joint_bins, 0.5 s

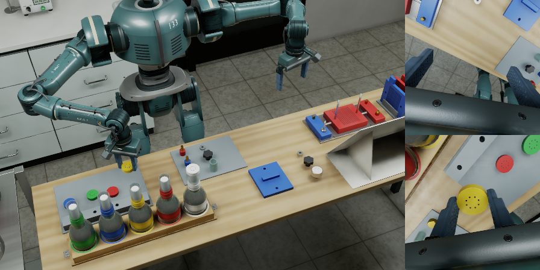R joints 78 52 -86 108 82 -87 90, 435 -222 980, 0 0 -100, -55 -83 0, 43. L joints 106 84 -92 110 -84 102 -136, 371 420 1119, 1 0 -100, 29 -96 1, 110. Torso joints 471. Base. Camera 1576 -302 2169, -69 22 -69, 33 94 -3

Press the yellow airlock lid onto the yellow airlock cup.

158 89 140 45 147 100 84 78 128 128 128 128 128 128 128 255 128 128 128 128
